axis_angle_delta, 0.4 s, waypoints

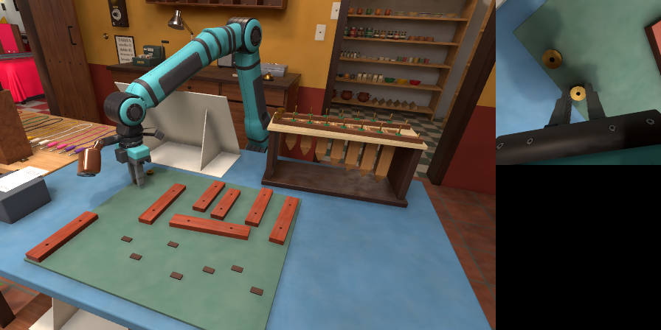R 643 -399 802, 0 0 -100, 60 80 0, 22. Base. Camera 1351 -55 1248, -88 -1 -47, -3 100 4

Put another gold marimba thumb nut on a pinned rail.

position: -0.2 1.1 4.9; rotation: 0.04 0.04 1.00 2.5; gripper: 1.7
